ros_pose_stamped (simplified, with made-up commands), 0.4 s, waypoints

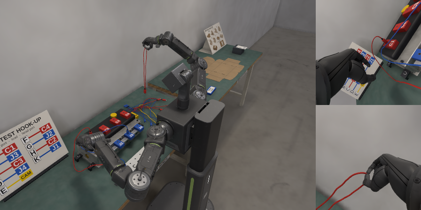R 573 -331 493, 51 4 -86, 86 7 51, 0, tips 15 32 91, 16 44 91, 6 38 52, -9 36 47, -18 35 43. L 379 428 237, 30 12 -95, -92 29 -26, 15, tips 12 -20 105, 13 -59 105, 5 -36 62, -8 -34 55, -18 -33 50. Base. Camera -448 920 1137, 48 -66 -58, -81 -59 1
right_pose: {position: {x: 0.5732, y: -0.3310, z: 0.4926}, orientation: {x: 0.653, y: 0.710, z: 0.195, w: 0.180}}
right_gripper: {position: 0.0000}
right_thumb: {thumb_x: 0.0148, thumb_y: 0.0316, thumb_z: 0.0906}
right_index: {index_x: 0.0159, index_y: 0.0438, index_z: 0.0914}
right_middle: {middle_x: 0.0057, middle_y: 0.0378, middle_z: 0.0524}
right_ring: {ring_x: -0.0088, ring_y: 0.0360, ring_z: 0.0467}
right_little: {little_x: -0.0184, little_y: 0.0352, little_z: 0.0425}
left_pose: {position: {x: 0.3792, y: 0.4283, z: 0.2366}, orientation: {x: -0.594, y: 0.788, z: -0.044, w: 0.158}}
left_gripper: {position: 0.0145}
left_thumb: {thumb_x: 0.0121, thumb_y: -0.0203, thumb_z: 0.1045}
left_index: {index_x: 0.0127, index_y: -0.0586, index_z: 0.1054}
left_middle: {middle_x: 0.0051, middle_y: -0.0362, middle_z: 0.0619}
left_ring: {ring_x: -0.0082, ring_y: -0.0341, ring_z: 0.0554}
left_little: {little_x: -0.0178, little_y: -0.0329, little_z: 0.0503}
base: {forward: 0.0000, left: 0.0000, turn_left: 0.000}

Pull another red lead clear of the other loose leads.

right_pose: {position: {x: 0.5731, y: -0.3310, z: 0.4928}, orientation: {x: 0.653, y: 0.710, z: 0.195, w: 0.179}}
right_gripper: {position: 0.0005}
right_thumb: {thumb_x: 0.0161, thumb_y: 0.0450, thumb_z: 0.0826}
right_index: {index_x: 0.0187, index_y: 0.0321, index_z: 0.0835}
right_middle: {middle_x: 0.0057, middle_y: 0.0373, middle_z: 0.0528}
right_ring: {ring_x: -0.0090, ring_y: 0.0362, ring_z: 0.0464}
right_little: {little_x: -0.0180, little_y: 0.0348, little_z: 0.0428}
left_gripper: {position: 0.0144}
left_thumb: {thumb_x: 0.0123, thumb_y: -0.0205, thumb_z: 0.1045}
left_index: {index_x: 0.0126, index_y: -0.0586, index_z: 0.1054}
left_middle: {middle_x: 0.0051, middle_y: -0.0364, middle_z: 0.0621}
left_little: {little_x: -0.0180, little_y: -0.0333, little_z: 0.0498}
base: {forward: -0.0001, left: 0.0001, turn_left: 0.000}
